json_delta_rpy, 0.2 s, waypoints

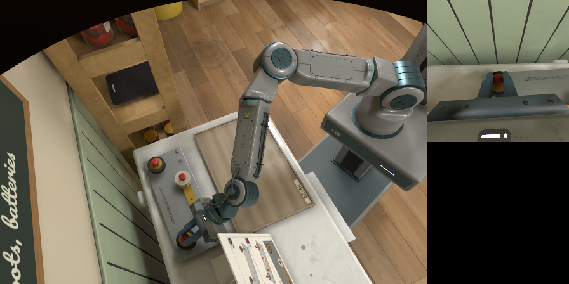R 788 -126 73, 77 -21 -60, -27 -96 0, 20. Base. Camera 799 107 919, -28 -42 -86, -75 66 -8

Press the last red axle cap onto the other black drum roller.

{"arm": {"position": {"x": -0.8, "y": -0.4, "z": -0.1}, "grip": 0.00}}
